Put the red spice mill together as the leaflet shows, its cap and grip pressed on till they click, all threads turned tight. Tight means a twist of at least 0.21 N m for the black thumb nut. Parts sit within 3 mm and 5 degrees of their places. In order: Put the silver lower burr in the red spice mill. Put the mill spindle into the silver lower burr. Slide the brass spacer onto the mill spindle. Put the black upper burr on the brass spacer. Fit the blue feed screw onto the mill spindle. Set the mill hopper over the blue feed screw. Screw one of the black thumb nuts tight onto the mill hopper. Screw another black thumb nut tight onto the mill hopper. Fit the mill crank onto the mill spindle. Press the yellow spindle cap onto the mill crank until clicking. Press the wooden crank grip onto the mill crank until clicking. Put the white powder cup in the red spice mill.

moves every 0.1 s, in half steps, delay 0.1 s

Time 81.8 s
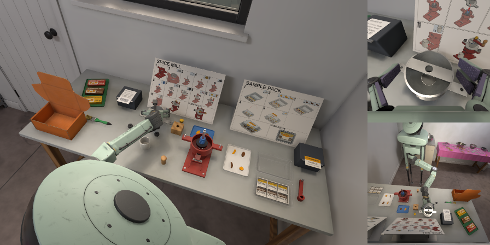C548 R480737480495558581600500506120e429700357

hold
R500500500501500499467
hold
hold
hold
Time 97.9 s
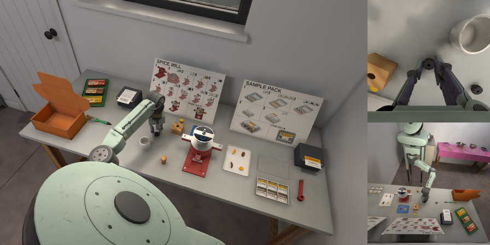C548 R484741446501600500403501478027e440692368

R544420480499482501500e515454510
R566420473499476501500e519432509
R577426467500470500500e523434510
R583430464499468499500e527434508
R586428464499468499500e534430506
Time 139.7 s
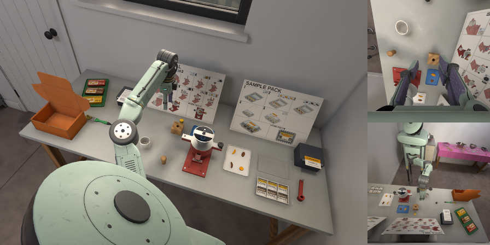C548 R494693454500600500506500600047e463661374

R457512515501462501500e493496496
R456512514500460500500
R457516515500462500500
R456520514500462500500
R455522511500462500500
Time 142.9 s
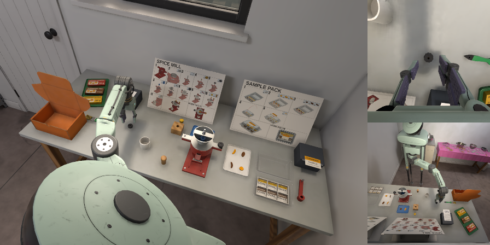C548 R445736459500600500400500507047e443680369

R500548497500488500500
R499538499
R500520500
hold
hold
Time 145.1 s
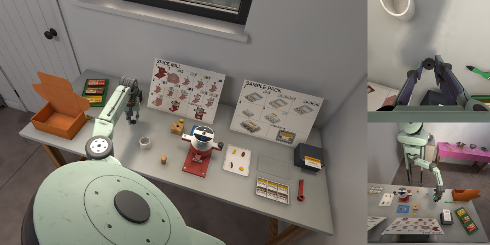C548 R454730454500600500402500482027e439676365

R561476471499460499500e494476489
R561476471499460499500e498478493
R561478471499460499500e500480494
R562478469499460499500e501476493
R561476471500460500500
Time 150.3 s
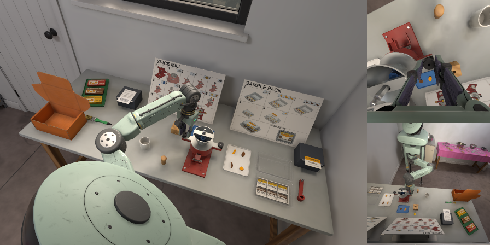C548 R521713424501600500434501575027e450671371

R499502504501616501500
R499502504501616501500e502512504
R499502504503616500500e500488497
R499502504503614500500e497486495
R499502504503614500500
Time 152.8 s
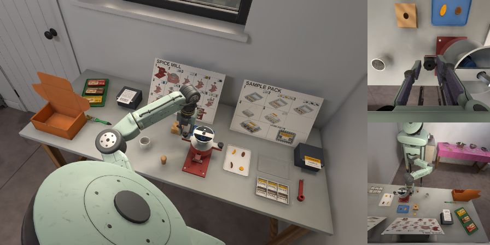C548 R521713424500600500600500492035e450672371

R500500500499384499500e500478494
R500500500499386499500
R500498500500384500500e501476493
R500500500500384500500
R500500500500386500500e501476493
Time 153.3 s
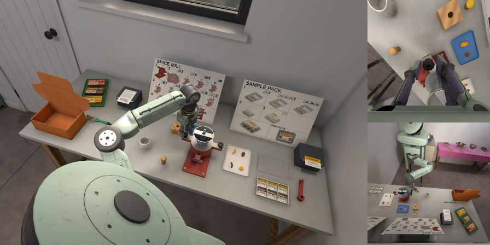C548 R521713424500600500557500582035e450667370

R500500500499384499500e502472491
R500500500499382499500
R500500500499382499500e502474491
R500500500500384500500
R500498500500386500500e499498499
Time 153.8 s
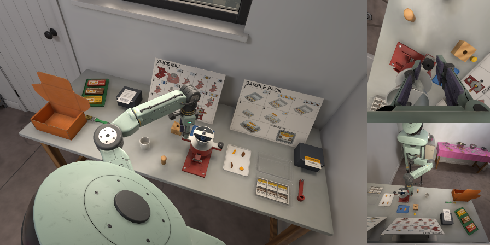C548 R521713424500600500457500590035e451660368

R500500500499382499500
R500500500499382499500e499506501
R500500500500384500500
R500500500500384500500
R499500501500384500500e499506501
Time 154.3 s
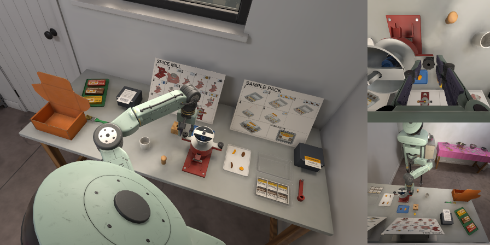C548 R521713424500600500400500508035e451659368

R500500500499384499500
R500500500499382499500
R500500500500386500500e500500500
R500500500500384500500
R500502500499384499500
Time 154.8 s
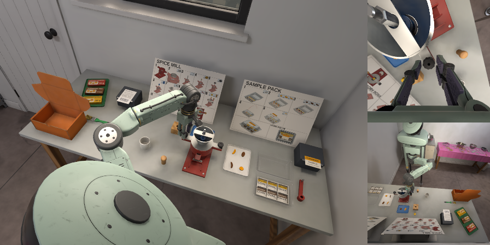C548 R521713424500600500443500418035e450660368

R500500500499382499500e499504501
R500498500500392500500
R500500500500432500500
hold
R500500500500496500500
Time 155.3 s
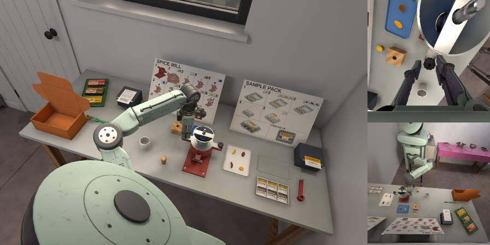C548 R521713424500600500513500401035e450660368

hold
R500500500500500500481
hold
hold
hold
hold
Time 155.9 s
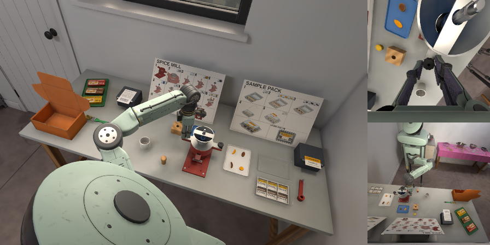C548 R521713424500600500513500401028e450660368

hold
R500500503500524500500
R500500503500566500500
R500500503503596500500e496524507
R500500503503608500500
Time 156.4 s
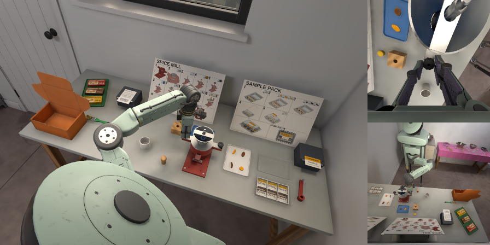C548 R521713424500600500484500401027e450663369

R499500501501612501500e498522506
R499500501500610500500
R499500501500608500500e499516504
R499500501503608500500
R499500501503610500500
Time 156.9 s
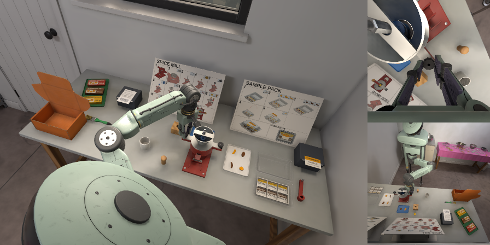C548 R521713424500600500409500459027e450668370

R499500501501610501500e500518506
R499500501500610500500
R499500501500608500500e500500500
R497500503501610501500e497488495
R497500503503608500500e497494497
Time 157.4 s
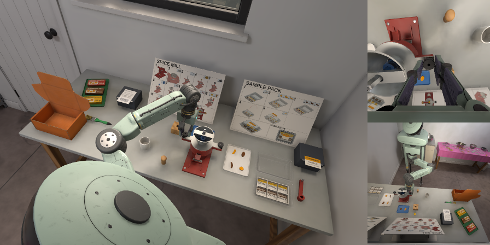C548 R521713424500600500416501554027e450670371

R497500503503608500500
R497500503501608501500e500510503
R497500503501610501500e501484496
R497500503501608501500
R497500503503610500500e500500500
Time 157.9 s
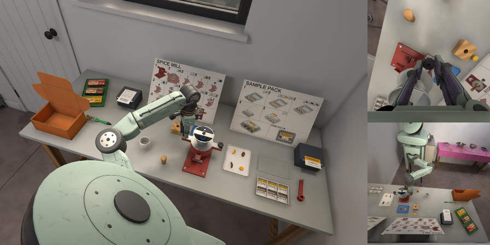C548 R521714424501600499499501600027e450671371

R497500503503608500500
R497498503503608500500e497492497
R497498503503610500500e497486495
R497498503503610500500
R499498504503610500500e500512503
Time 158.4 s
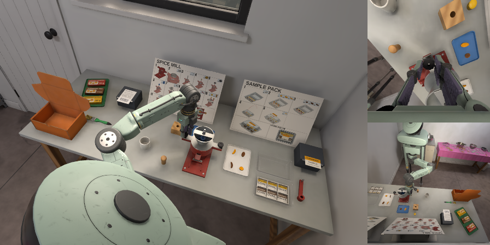C548 R521714424501600499582500557027e450671371

R499498504503610500500e499498499
R499498504503608500500e495486493
R499498504503610500500e500490497
R499498504503610500500
R499498504503586500500e499510501
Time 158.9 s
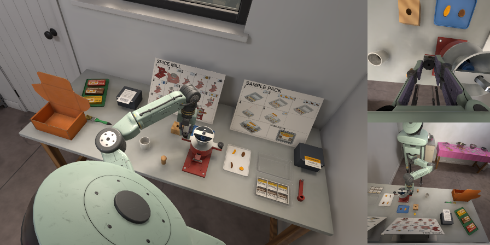C548 R521714424500600499593500462027e450672372

R499498504503542500500
hold
hold
R499498504501500499510
R499498504501500499508
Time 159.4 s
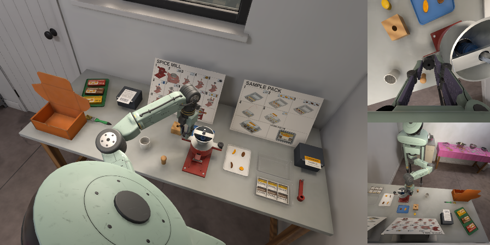C548 R521714424500600500578500437027e450672372

hold
hold
R501500499501492501500
R501500499500452500500
R500500500500410500500e497486495
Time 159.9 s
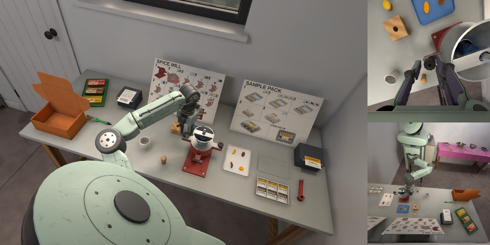C548 R521713424500600501581500441035e450672372

R500500500499388499500
R500500500500384500500e502474494
R500500500499384499500
R500500500499382499500e499474492
R499500499499386499500
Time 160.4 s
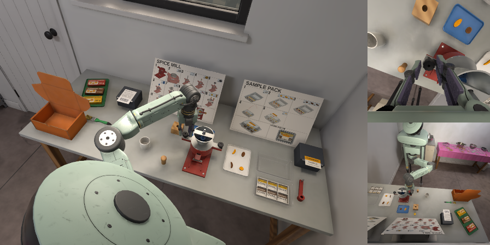C548 R521713424501600500593499536035e450667370

R500500500500382500500e502472491
R500500500500384500500
R500500500499384499500e504472490
R500500500499384499500
R500498500500384500500e501494499
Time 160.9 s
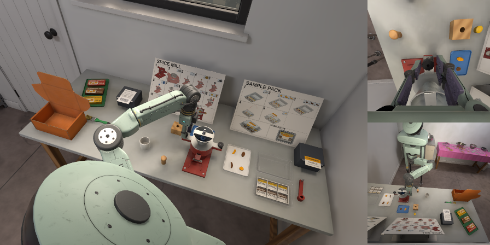C548 R521714424501600500514500599035e450660368

R500498500500384500500
R500500500499382499500e499506501
R500502500499384499500
R500500500499384499500
R500500500500384500500e500498500
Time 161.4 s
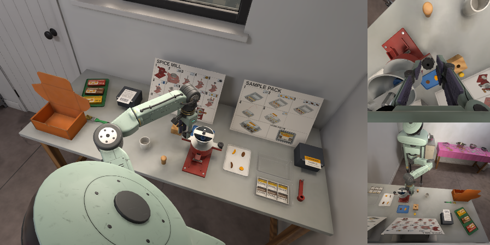C548 R521714424500600500422500563035e451660368

R500498500500382500500e499504501
R500500500499382499500
R500500500499384499500e499506501
R500500500500384500500
R500500500500386500500
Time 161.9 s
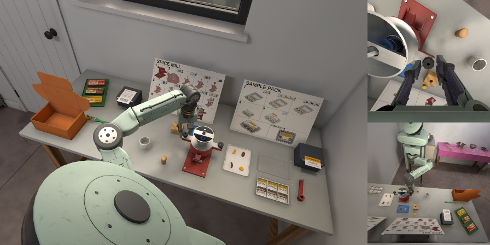C548 R521713424501600500407501463035e450660368

R500500500500382500500e499504501
R500500500499384499500
R500502500499382499500
R500500500500390500500e501496499
R501500499500430500500
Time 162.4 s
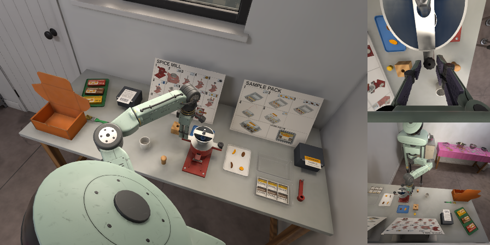C548 R521714424500600500485500401035e451660368

R500502500500474500500
hold
R500500500500500500500
R500500500500500500481
hold
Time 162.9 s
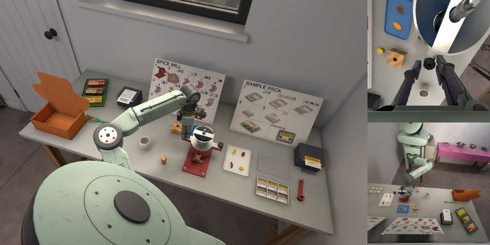C548 R521714424500600500506500400035e451660368

hold
hold
hold
hold
R500500503500508500500
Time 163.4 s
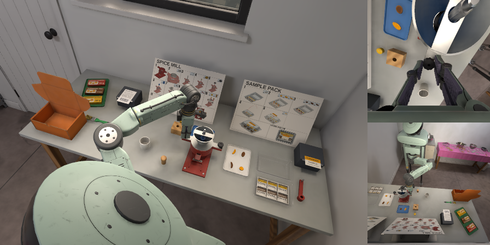C548 R521714424500600500506500400027e451660368

R500500503500546500500
R500500503501588499500
R499500501501612499500
R499500501501618501500e498526509
R499498501501618501500
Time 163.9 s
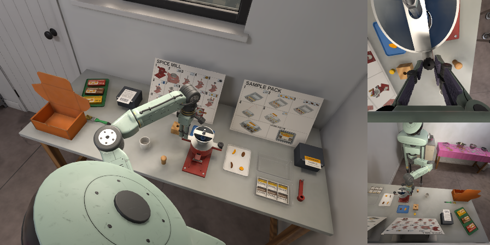C548 R521714424500600500438500422027e450666370

R499498501501618501500e499516504
R499498501500616500500
R499498501501616499500e500518506
R499498501503618500500
R499498501503616500500e499516504
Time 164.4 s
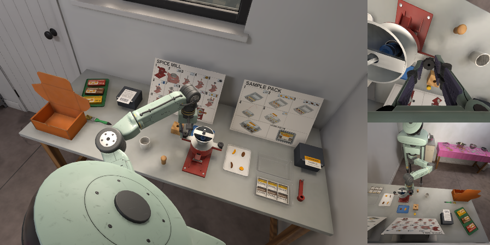C548 R521714424500600500401500514027e450671371

R499498501501616501500e499494499
R497498503501614501500e497488495
R496498502501614501500e499500499
R497498503501618501500e499512501
R497498503501616501500e500490497
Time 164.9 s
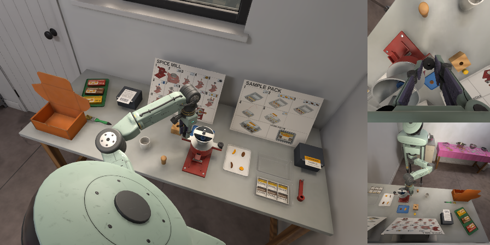C548 R521714424501600500463501593027e450672372

R497498503503616500500e498486496
R497498503503614500500
R497498503503614500500e500512503
R497498503503616500500e498488496
R497498503503616500500e497486495
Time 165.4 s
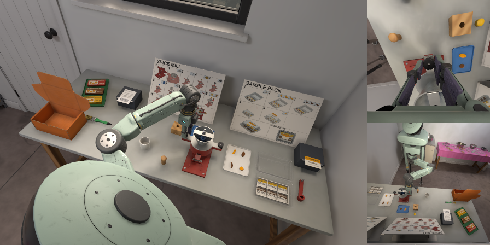C548 R521714424501600499562501579027e450671372

R496498504503616500500e499498499
R499498504503614500500
R499498504504616498500e499498499
R499498504504616498500e497484495
R499498504503616500500
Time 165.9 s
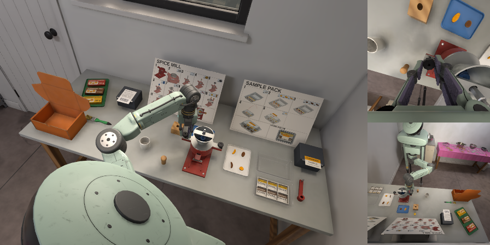C548 R521714424500600499600500496027e450672372

R499498504503608500500e499508501
R499498504501570499500
R499498504501526499500
hold
hold
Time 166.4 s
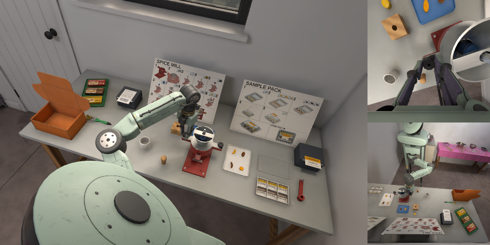C548 R521714424500600500578500438027e450672372

R500498503501498499510
R500498503501498499508
R500498503
hold
R500500500500492500500
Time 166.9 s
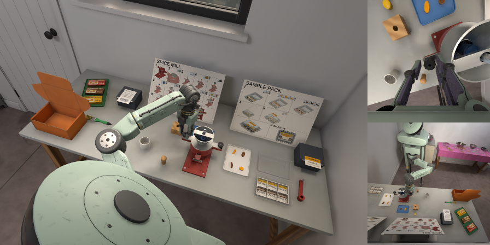C548 R521714424501600500579500439035e450672372

R500500500500454500500
R500500500500410500500e497486495
R500500500500388500500
R500500500500384500500e502474494
R500500500499382499500
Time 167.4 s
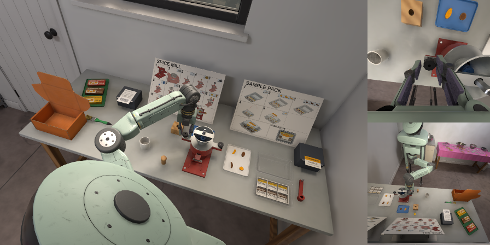C548 R521714424500600500600500507035e450669371

R500498500499382499500e499474492
R500500500499384499500
R500500500500386500500e502474491
R500500500500386500500
R500498500500384500500e504470490
